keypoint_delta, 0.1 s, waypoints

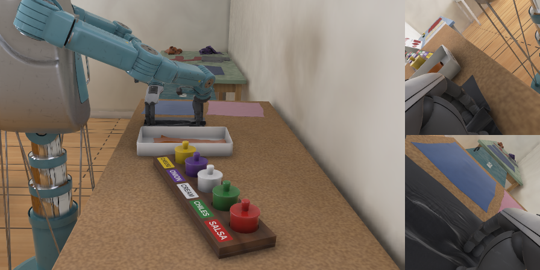R -4 443 1471, 0 100 1, 1 -1 100, 25, tips 15 27 124, 21 65 125, 4 70 125. L -189 443 1466, 0 100 -1, -2 1 100, 25, tips 15 -28 123, 21 -68 125, 4 -66 125. Base. Camera 458, 1 32 95, 100 -3 0

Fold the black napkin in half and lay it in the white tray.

R500503499500499505500499496t500499500i500500500m500498500 L501500501498501504500501496t500502501i500502499m500500500 B500500500
